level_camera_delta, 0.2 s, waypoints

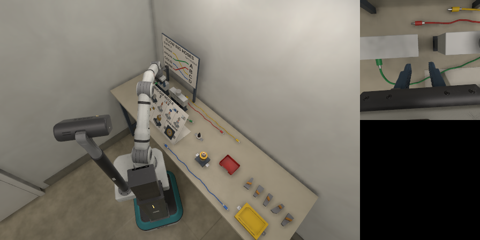R -140 1167 1195, 17 98 11, 68 -4 -73, 35. Base. Camera 2195, 1 82 57, 100 -1 0

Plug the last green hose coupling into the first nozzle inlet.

R543490451498498501500 B500500500
